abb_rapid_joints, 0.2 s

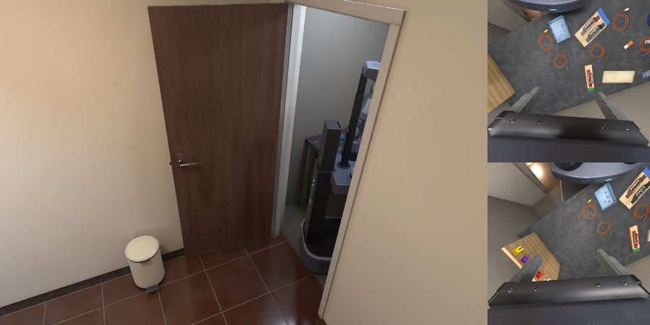R joints -59 16 -46 72 -8 101 12, 412 -171 1312, 0 0 -100, 0 100 0, 110. L joints -33 22 -16 60 -14 105 15, 458 167 1319, 0 0 -100, 0 100 0, 110. Torso joints 592. Base. Camera -657 -1842 2210, -4 83 -56, 100 5 1
T_ROB_R: MoveAbsJ [-58.8,16.3,-46.0,71.9,-7.9,101.2,12.3], vmax, fine, tool0;
T_ROB_R: g_MoveTo 110.0;
T_ROB_L: MoveAbsJ [-33.1,21.6,-15.7,59.8,-13.8,105.3,15.3], vmax, fine, tool0;
T_ROB_L: g_MoveTo 110.0;
Set_torso [591.8];
Set_base [0.0,0.0,0.0];

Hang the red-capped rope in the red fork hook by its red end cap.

T_ROB_R: MoveAbsJ [-59.1,16.0,-46.0,72.1,-8.2,101.3,12.5], vmax, fine, tool0;
T_ROB_L: MoveAbsJ [-33.3,21.3,-15.6,60.1,-13.9,105.2,15.4], vmax, fine, tool0;
Set_base [25.5,5.0,-2.4];
